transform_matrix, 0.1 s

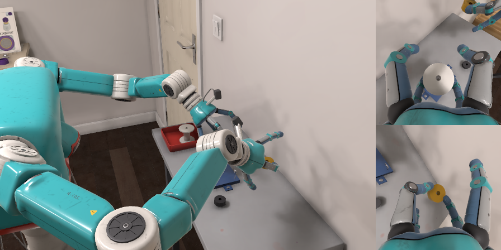R 614 -285 168, 76 30 -58, 35 -93 -2, 29, tips 0 -21 123, 76 0 122, 0 21 122, -76 0 122. L 576 -111 148, 48 -60 -64, -25 -80 55, 81, tips 0 54 123, 54 0 123, 0 -41 124, -41 0 123. Base. Camera 211 -918 711, 26 82 -51, 95 -32 -4
right matrix: 0.544 0.354 0.761 0.614 0.189 -0.935 0.300 -0.285 0.817 -0.020 -0.576 0.168; gripper: 0.029; thumb: 0.000 -0.021 0.123; index: 0.076 0.000 0.122; middle: 0.000 0.021 0.122; ring: -0.076 0.000 0.122
left matrix: 0.841 -0.247 0.481 0.576 0.107 -0.796 -0.596 -0.111 0.530 0.553 -0.643 0.148; gripper: 0.081; thumb: 0.000 0.054 0.123; index: 0.054 0.000 0.123; middle: 0.000 -0.041 0.124; ring: -0.041 0.000 0.123
base: 0.000 0.000 0.000

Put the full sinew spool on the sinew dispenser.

right matrix: 0.544 0.354 0.761 0.614 0.189 -0.935 0.300 -0.285 0.818 -0.020 -0.575 0.169; gripper: 0.014; thumb: 0.000 -0.005 0.115; middle: 0.000 -0.002 0.111; ring: -0.075 0.000 0.122
left matrix: 0.841 -0.246 0.482 0.576 0.108 -0.796 -0.596 -0.111 0.531 0.553 -0.642 0.143; gripper: 0.067; middle: 0.000 -0.033 0.123; ring: -0.034 0.000 0.123
